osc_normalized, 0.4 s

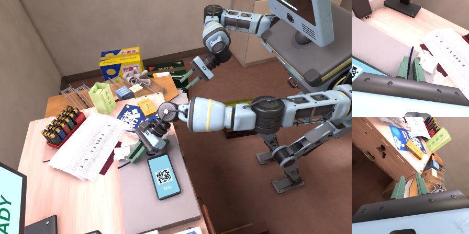R 595 -150 241, 85 12 -51, 49 -51 71, 28. L 877 173 233, 77 29 -57, 35 -94 0, 14. Camera 785 655 914, -11 -67 -73, -97 24 -8

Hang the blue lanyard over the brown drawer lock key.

[0.000, 0.000, 0.000, 0.000, 0.000, 0.000, 0.48, 0.002, -0.001, 0.000, -0.009, -0.008, -0.001, 0.96]
